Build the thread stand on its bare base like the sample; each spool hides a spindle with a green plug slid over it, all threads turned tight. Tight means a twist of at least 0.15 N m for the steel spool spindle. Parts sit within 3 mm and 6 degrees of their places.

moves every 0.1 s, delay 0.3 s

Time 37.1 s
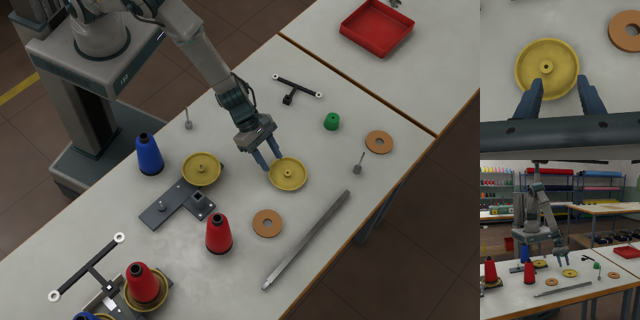C560 R528807425548576457433500426044e455685460

hold
hold
hold
hold
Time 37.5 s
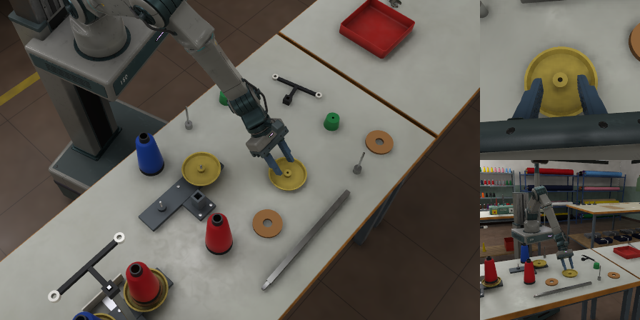C560 R535810425550576458436500423044e461691460

R501502498500500499500
R503505497
R505510494
R508511494
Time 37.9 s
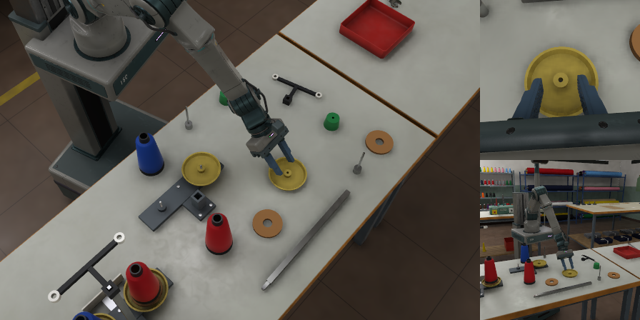C560 R535810425550576458436500423044e461691459

R506510495
R504506497
R502503498
hold
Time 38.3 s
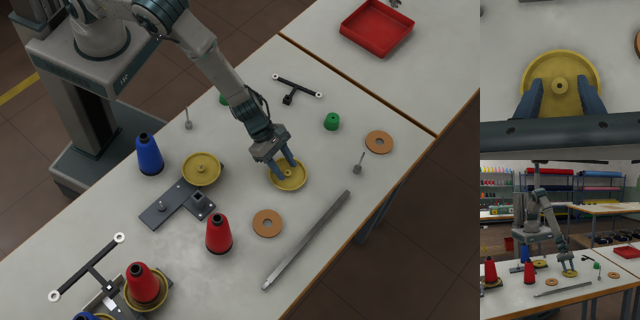C560 R538814423551576458436500423044e462694457

hold
hold
R499499500500500500460
R500500500500500500460
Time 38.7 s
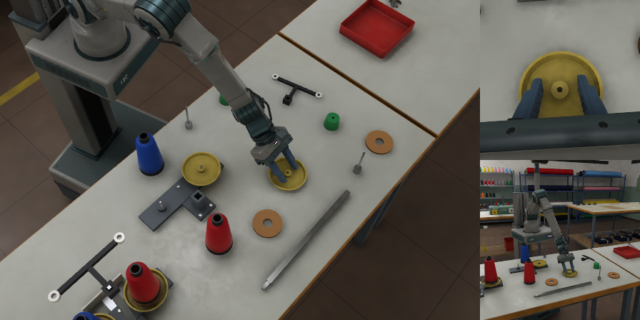C560 R539815422551575458436500423044e463697457

R500500500500500500474
hold
hold
hold
